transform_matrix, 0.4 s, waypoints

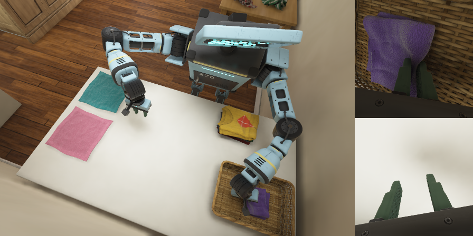R 456 -316 177, 0 -1 -100, 0 -100 1, 40. L 664 330 47, 5 49 -87, 2 -87 -49, 10. Base. Camera 825 -33 969, -45 -10 -88, -32 95 5
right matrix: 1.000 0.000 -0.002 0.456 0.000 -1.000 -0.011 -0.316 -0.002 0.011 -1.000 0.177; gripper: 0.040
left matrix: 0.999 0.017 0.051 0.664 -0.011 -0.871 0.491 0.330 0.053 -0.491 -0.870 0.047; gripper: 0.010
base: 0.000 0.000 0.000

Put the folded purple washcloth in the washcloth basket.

left matrix: 0.999 0.016 0.049 0.664 -0.010 -0.873 0.488 0.323 0.050 -0.488 -0.871 0.042; gripper: 0.006
